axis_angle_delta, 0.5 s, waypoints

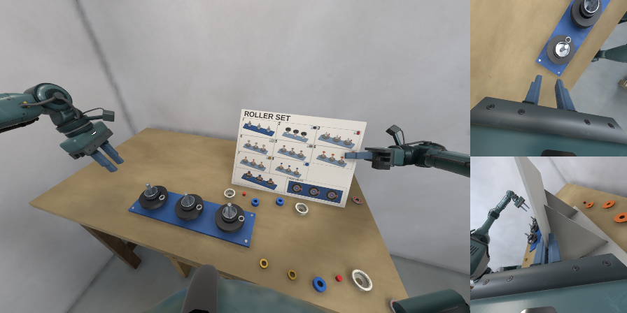R 473 -462 164, 34 93 -15, 78 -37 -50, 3. L 539 297 172, -3 -27 -96, -100 9 0, 28. Base. Camera 114 -14 490, 78 -12 -61, -16 -99 0

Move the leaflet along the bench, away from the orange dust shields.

right position: 0.7 1.5 2.2; rotation: -0.41 0.71 -0.57 0.3; gripper: 0.0
left position: 0.0 0.0 0.0
base: 0.0 0.0 0.0
